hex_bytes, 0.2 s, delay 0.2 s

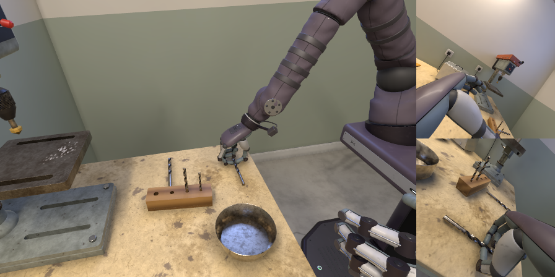R 66 524 626, 0 100 0, -98 0 -19, 0, tips 17 30 121, 18 51 122, 7 35 77, -9 33 67, -22 32 60. L 198 232 183, -47 20 86, 87 25 42, 114, tips 15 24 137, 21 -109 141, 4 -109 141, -13 -110 136, -28 -111 118. Camera 519, -2 55 84, 100 4 0

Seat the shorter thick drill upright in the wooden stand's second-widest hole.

7FE80380A800800800FFF8008008008008008008017FD7E38007FB7F180080B7EA800800800800800800000800800800800800800800800800800800800800800800
